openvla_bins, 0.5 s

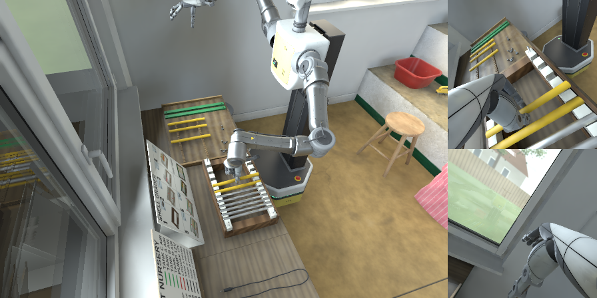R -233 -719 1510, -42 71 57, -90 -22 -39, 104, tips 9 -10 133, 25 112 135, 7 113 135, -11 113 131. L 56 141 1259, 11 85 51, 30 46 -83, 3, tips 16 -36 133, 17 -63 136, 7 -49 68, -11 -47 60. Base. Camera 1101, 0 -69 -73

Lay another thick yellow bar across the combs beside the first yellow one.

128 128 128 128 128 128 255 128 128 128 128 128 128 128 128 128 128 128 128 128 133 133 127 123 133 0 128 128 128 128 128 128 128 128 128 128 128 128 128 128 128
